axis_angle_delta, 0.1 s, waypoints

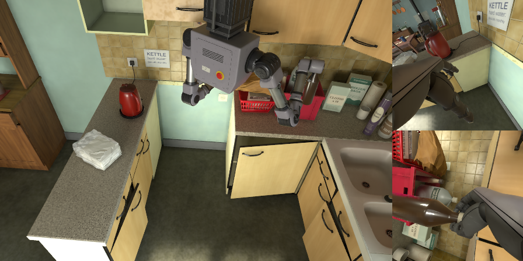R 563 -322 489, 75 -33 -57, 40 92 0, 21, tips 15 29 124, 22 66 126, 5 64 125, -12 57 121, -31 59 109. L 265 361 220, 25 14 -96, 62 -78 4, 96, tips 15 12 123, 26 -105 124, 5 -106 125, -16 -106 122, -40 -102 103. Base. Camera -1035 -682 1356, 56 46 -69, 64 -77 2

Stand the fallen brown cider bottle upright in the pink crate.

right position: -0.1 0.0 0.3; rotation: 0.77 -0.25 -0.58 0.4; gripper: 0.7; thumb: 0.1 3.3 -1.4; index: -0.2 -2.2 -0.9; middle: 0.0 -1.2 -0.5; ring: 0.0 -0.1 0.0; little: 0.0 0.0 0.0
left position: 0.0 -0.1 0.0
base: 0.3 0.0 0.4
